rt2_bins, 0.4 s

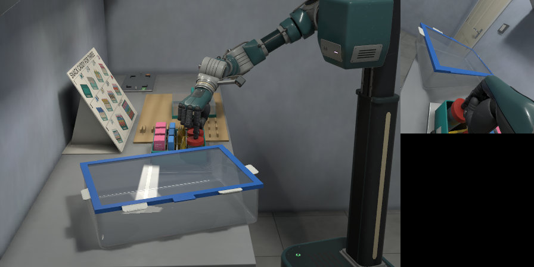R 616 175 102, 18 20 -96, 65 71 27, 0, tips 21 44 80, 17 49 125, 6 44 74, -10 41 66, -22 38 60. Base. Camera 1013 1654 644, -25 -91 -33, -96 27 -2

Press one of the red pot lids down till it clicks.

0 129 128 133 128 128 128 255 128 128 128 128 128 128 128 128 128 128 128 128 128 128 128 128 128 128
